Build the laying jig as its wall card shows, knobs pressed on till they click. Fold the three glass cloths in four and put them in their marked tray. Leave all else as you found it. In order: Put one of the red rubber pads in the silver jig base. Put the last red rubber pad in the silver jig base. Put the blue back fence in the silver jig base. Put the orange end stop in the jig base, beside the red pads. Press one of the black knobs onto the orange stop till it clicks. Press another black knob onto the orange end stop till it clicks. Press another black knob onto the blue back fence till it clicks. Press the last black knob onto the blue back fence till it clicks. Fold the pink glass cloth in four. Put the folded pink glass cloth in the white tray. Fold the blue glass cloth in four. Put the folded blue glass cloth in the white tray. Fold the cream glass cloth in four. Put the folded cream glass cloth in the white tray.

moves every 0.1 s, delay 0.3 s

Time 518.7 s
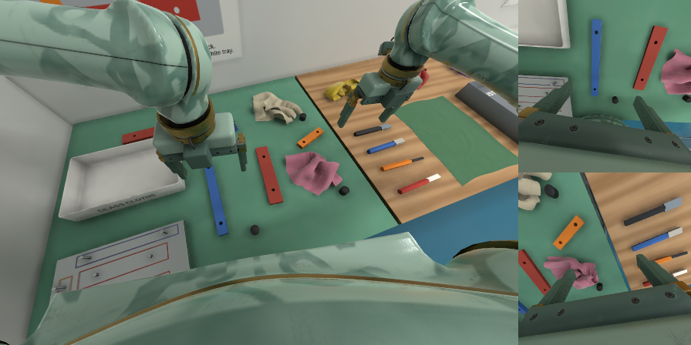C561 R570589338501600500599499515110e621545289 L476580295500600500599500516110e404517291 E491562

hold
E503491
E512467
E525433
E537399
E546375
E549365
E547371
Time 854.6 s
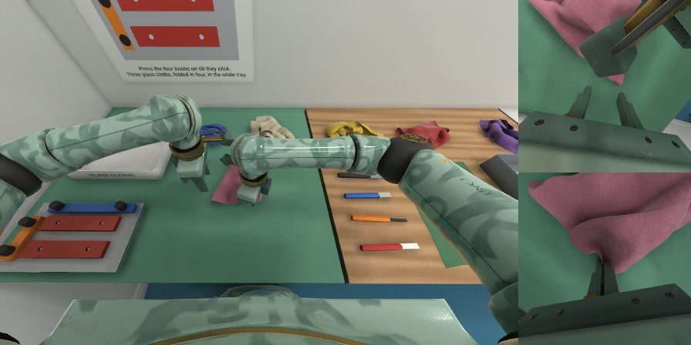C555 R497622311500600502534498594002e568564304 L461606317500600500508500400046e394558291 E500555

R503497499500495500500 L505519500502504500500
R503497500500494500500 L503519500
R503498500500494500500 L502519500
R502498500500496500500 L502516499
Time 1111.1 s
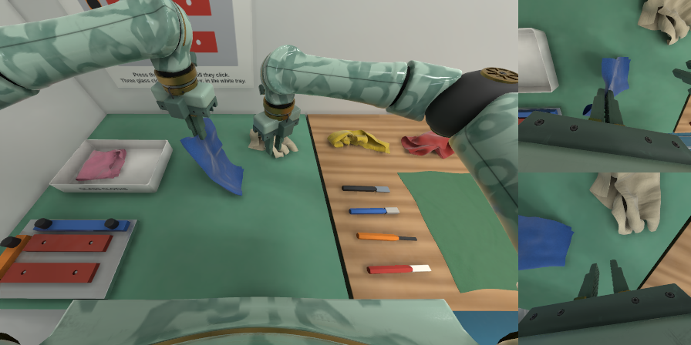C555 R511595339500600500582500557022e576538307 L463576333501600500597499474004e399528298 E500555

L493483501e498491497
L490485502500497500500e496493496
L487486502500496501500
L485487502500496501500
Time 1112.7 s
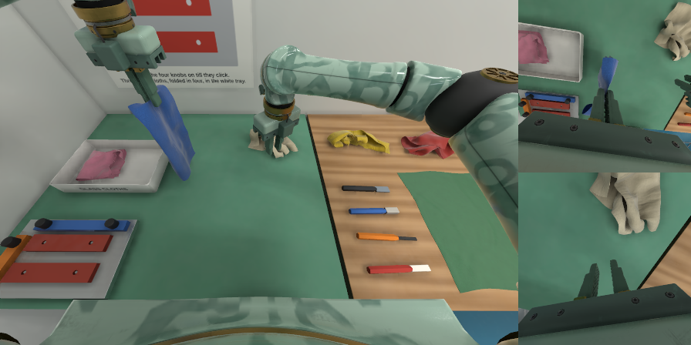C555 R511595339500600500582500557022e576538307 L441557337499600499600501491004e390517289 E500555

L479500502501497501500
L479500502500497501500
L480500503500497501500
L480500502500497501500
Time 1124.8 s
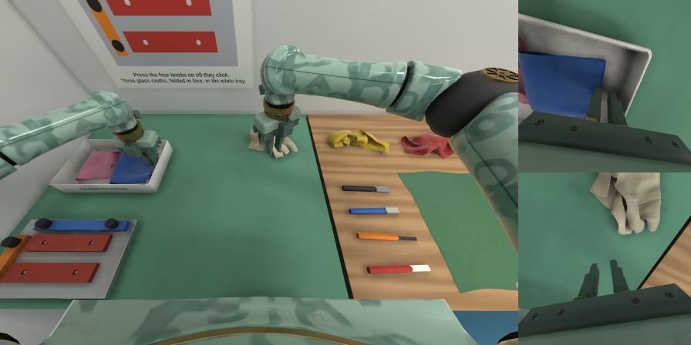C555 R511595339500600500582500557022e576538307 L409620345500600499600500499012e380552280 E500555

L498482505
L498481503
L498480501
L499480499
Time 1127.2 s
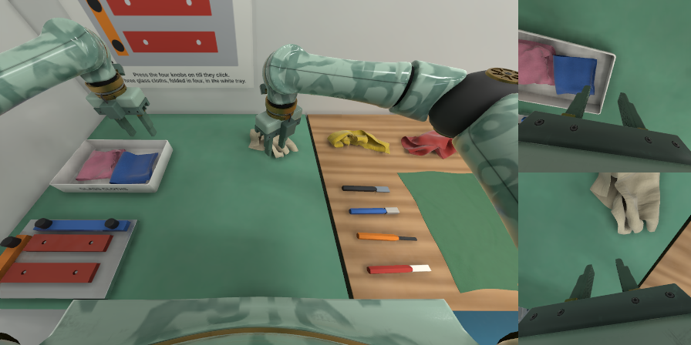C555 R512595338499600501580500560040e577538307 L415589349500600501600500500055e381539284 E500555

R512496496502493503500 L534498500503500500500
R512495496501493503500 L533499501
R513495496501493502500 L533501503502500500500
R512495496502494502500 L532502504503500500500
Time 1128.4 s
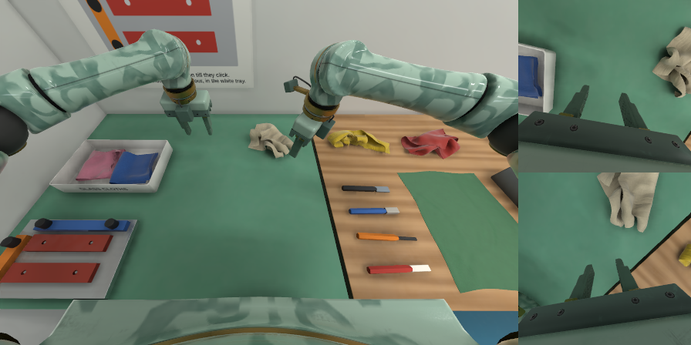C555 R527590333488599508559501581040e598540299 L455593354500599511600500500055e400540299 E500555

R512495495502494502500 L531509508503500499500
R512495495502493502500 L531509509
R512495496502493502500 L531509509503500500500
R513496496502493503500 L531508509503500500500
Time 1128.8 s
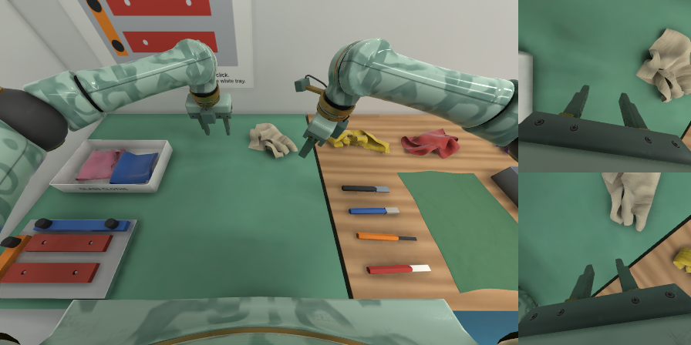C555 R533588332483598508551501586040e605542295 L468597358500599514600500500055e411542304 E500555

R512496496501493503500 L531509508503500500500
R512495496501493502500 L530509508503501500500
R509496496502494501500 L524507507503500500500
R507497497501496501500 L517504505
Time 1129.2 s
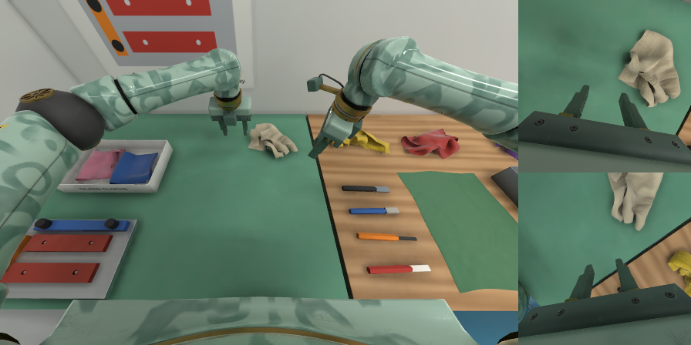C555 R538586330479597509541500591040e611543290 L481601362500598517600500500055e423545307 E500555

L509502502
hold
hold
hold
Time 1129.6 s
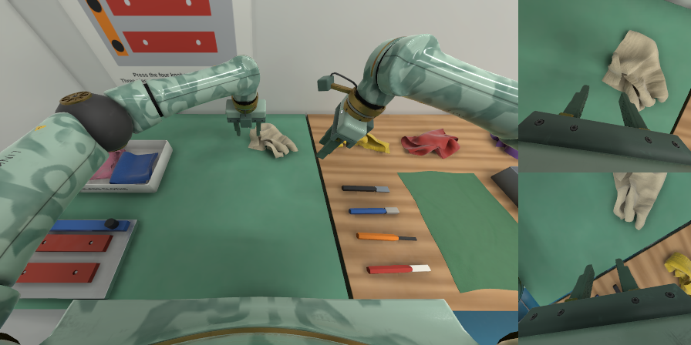C555 R541585329476597509534500594040e614543286 L491604365500598520600500500055e433547309 E500555

hold
L501502501
L502506503
L503510506
L504513507
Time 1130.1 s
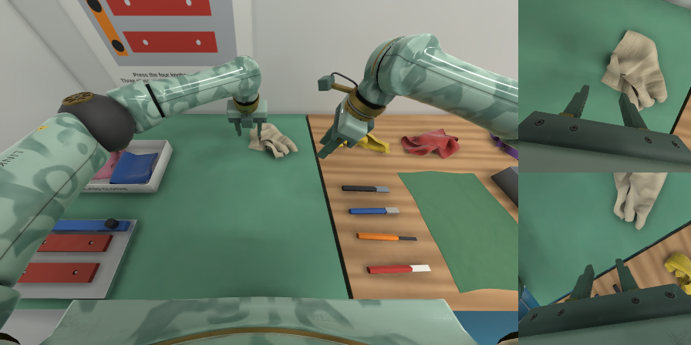C555 R541585329476597509534500594040e615543286 L491604365500598520600500500055e434547309 E500555

L505515507
L504515506
L502516503
L501516501
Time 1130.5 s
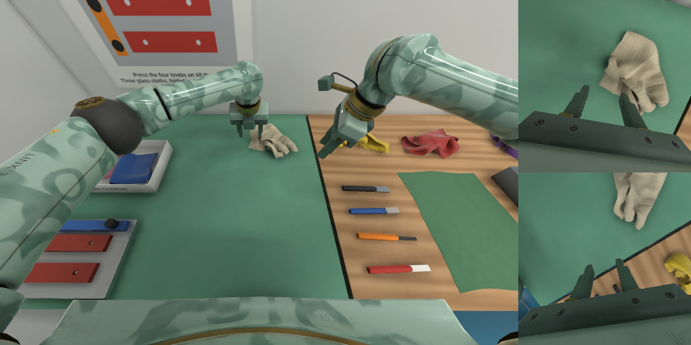C555 R541585329476597509535500594040e615543286 L492608367500598520600500500055e438549308 E500555

L500516500
L500516500
L500513500
L500510500
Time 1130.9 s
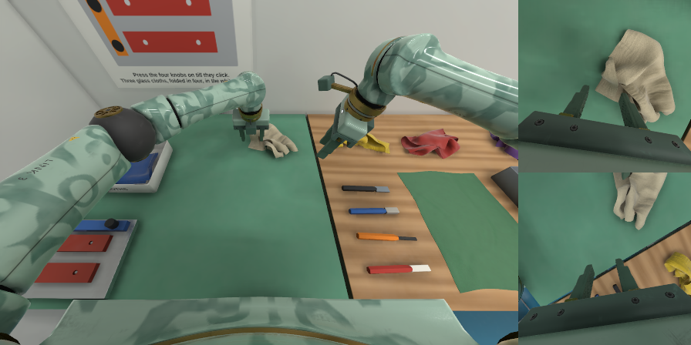C555 R541585329476597509535500594040e615543286 L493615369500598520600500500055e441553308 E500555

L500505500
hold
hold
hold
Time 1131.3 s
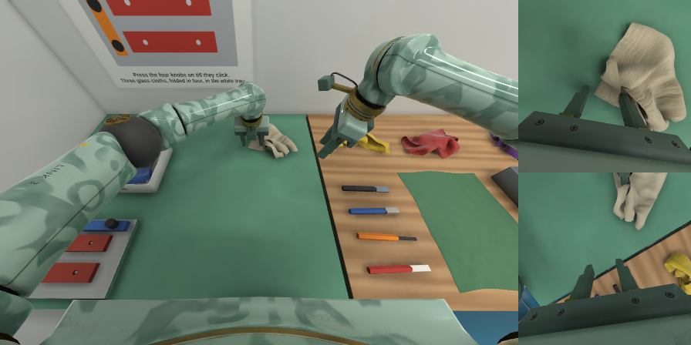C555 R541585329476597509535500594040e615543286 L493621369500598520600500500055e443556307 E500555

L498499500
L497499500
L495500500
L493500499
L492499499
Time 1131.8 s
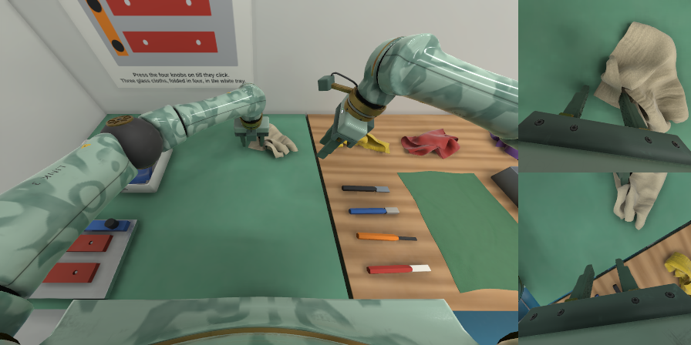C555 R541585329476597509535500594040e615543286 L493621369500598520600500500055e443556307 E500555

L492498499
L493498500
L493498500501500500500
L494498500
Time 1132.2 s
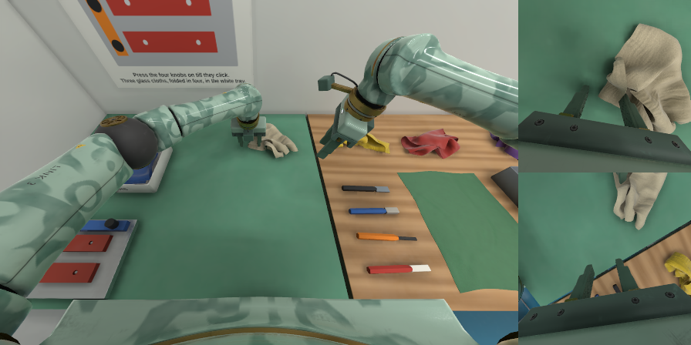C555 R541585329476597509535500594040e615543286 L491621369500598520600500500055e440556307 E500555

L496498499
hold
hold
hold
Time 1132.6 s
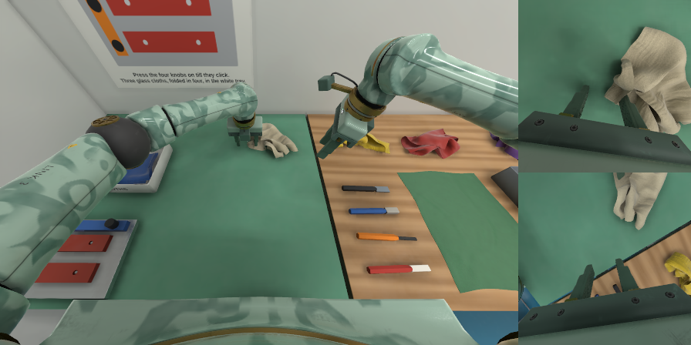C555 R541585329476597509535500594040e615543286 L488621369500598521600500500055e437556307 E500555

L499498500
L499496500
L499493499
L499492499
L499493500
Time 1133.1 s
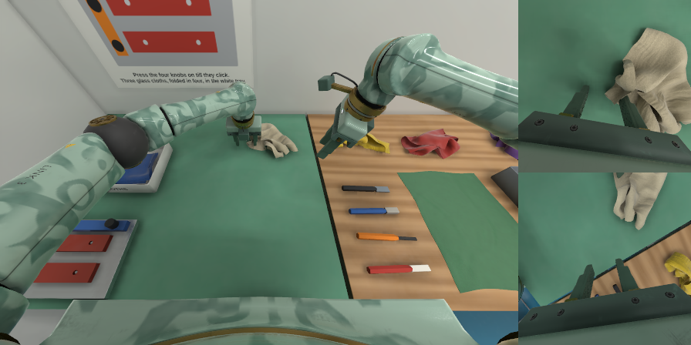C555 R541585329476597509535500594040e615543286 L487620369500598521600500500055e436556307 E500555

L499495500
L499497499
hold
hold
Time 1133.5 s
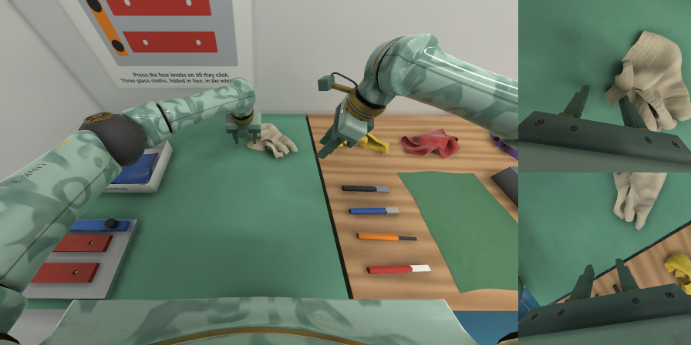C555 R541585329476597509535500594040e615543286 L487617369500598521600500500055e435555307 E500555

hold
L502498499500500500480
L504497498
L506496498
L506496498
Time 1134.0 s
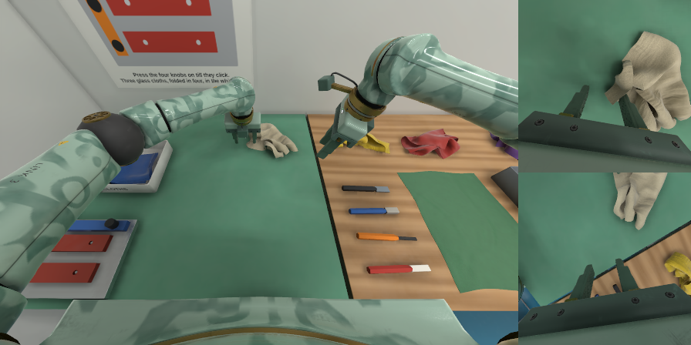C555 R541585329476597509535500594040e615543286 L487617369500598521600500500055e435554307 E500555

hold
hold
hold
L502499499500501500481
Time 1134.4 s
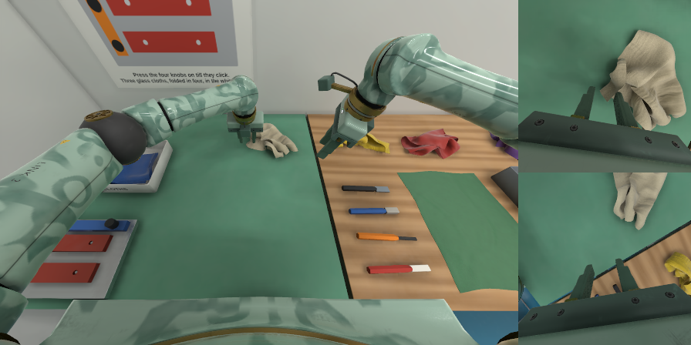C555 R541585329476597509535500594040e615543286 L489616368500598521600500500035e436554307 E500555

L504499499
L505499499
L504499499
L503499499
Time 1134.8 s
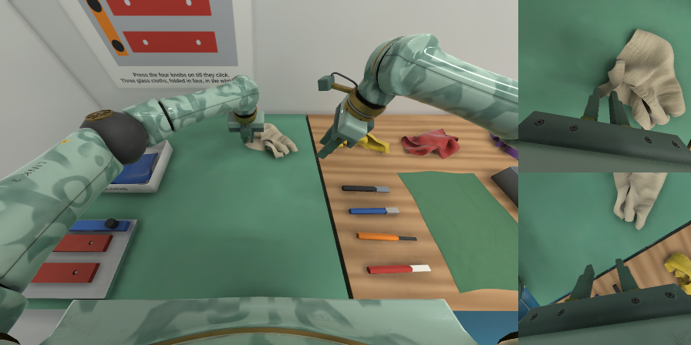C555 R541585329476597509535500594040e615543286 L490616368500598521600500499016e437554307 E500555

L501499499e500496501
hold
hold
hold
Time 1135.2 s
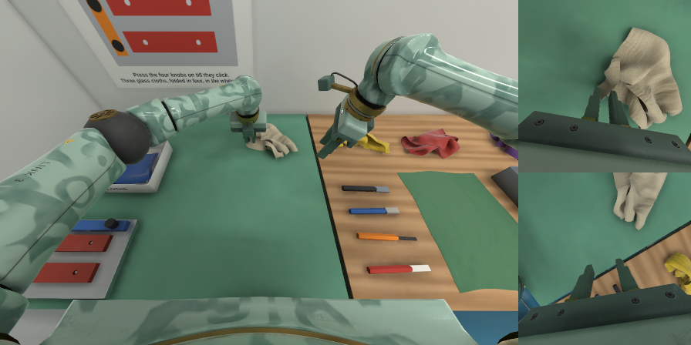C555 R541585329476597509535500594040e615543286 L491616368500598521600500499016e438554307 E500555

L500500500500499500497
L501501501
L501502501500500500497
L501501500500501499497
L501500500500500499497
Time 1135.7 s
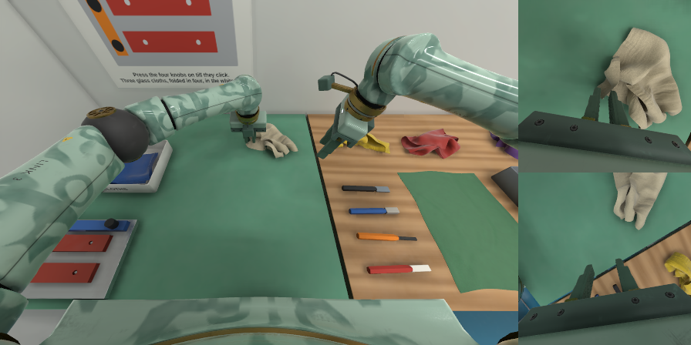C555 R541585329476597509535500594040e615543286 L491615368500598521600500500015e438553308 E500555

L500499500500500500500
L500499500500500500497
hold
hold
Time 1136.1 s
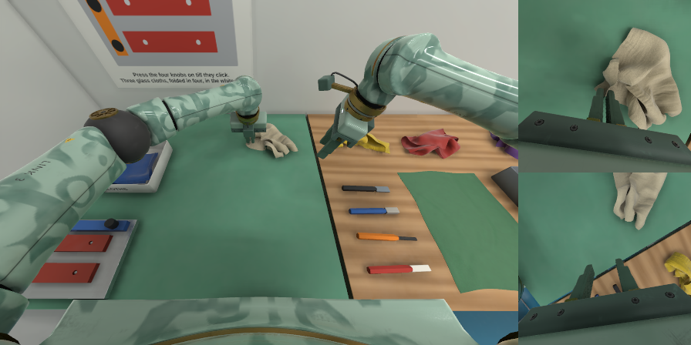C555 R541585329476597509535500594040e615543286 L491616368501598521600499499007e439553308 E500555

L500500499
hold
hold
hold
L499496499
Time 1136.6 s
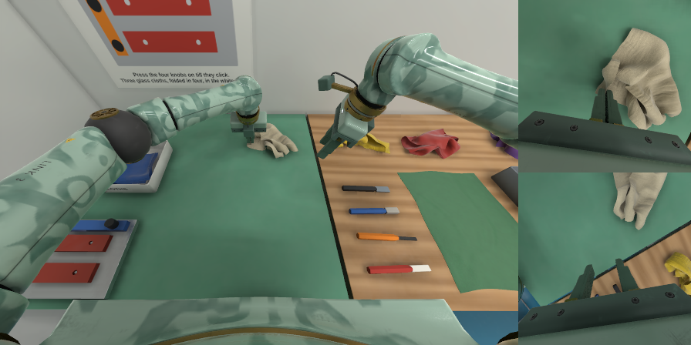C555 R541585329476597509535500594040e615543286 L491616368501598521600499500002e439553308 E500555

L499493498
L498489497
L498486497
L497485497
L497485497
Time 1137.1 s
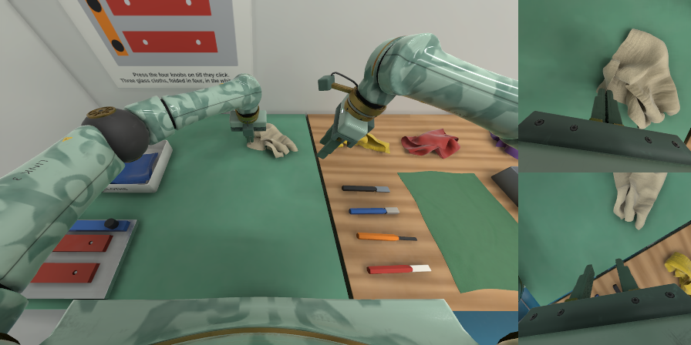C555 R541585329476597509535500594040e615543286 L491614368501598521600499500002e438552308 E500555

L498485496
L498486496
L498488497
L498491498
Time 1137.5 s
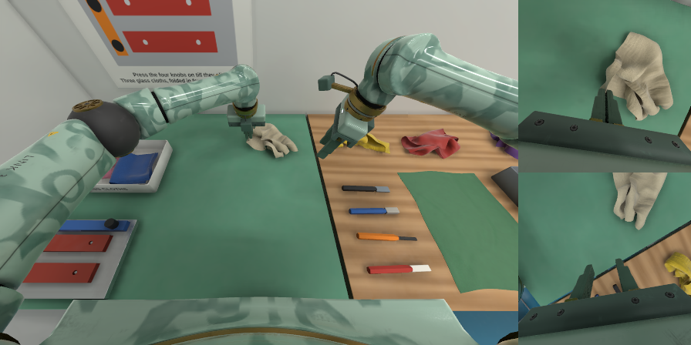C555 R541585329476597509535500594040e615543286 L490609367501598521600499500002e435550308 E500555

L499495498
hold
hold
hold
